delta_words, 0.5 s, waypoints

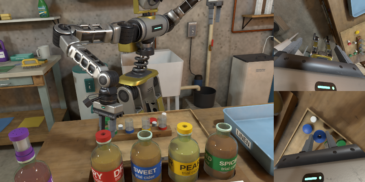R -139 448 681, -11 98 -16, -81 1 58, 40. L 403 102 1157, 0 100 0, -57 0 -82, 110. Base. Camera 529, -2 38 92, 100 5 0

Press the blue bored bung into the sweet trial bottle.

R right 84 up 129 near 113 ccw 29 close 17 L right 0 B500500500
